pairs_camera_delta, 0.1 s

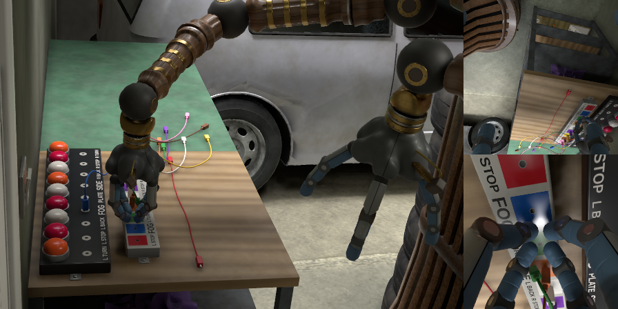R -230 134 1655, -10 88 47, -73 -39 57, 16, tips 0 -18 179, 18 0 179, 0 18 179, -18 0 179. L 231 96 1199, -18 80 58, -36 49 -79, 195, tips 0 110 179, 110 0 179, 0 -110 179, -110 0 179. Base. Camera 885, 10 -90 -42

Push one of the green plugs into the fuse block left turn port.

R: position x=+0 y=+0 z=+0 grip=-1 thumb thumb_x=+0 thumb_y=+0 thumb_z=+0 index index_x=+0 index_y=+0 index_z=+0 middle middle_x=+0 middle_y=+0 middle_z=+0 ring ring_x=+0 ring_y=+0 ring_z=+0 | L: position x=+0 y=+0 z=+0 rotation rx=-0.1 ry=+0.0 rz=+0.0 | base forward=+0 left=+0 turn_left=+0.0
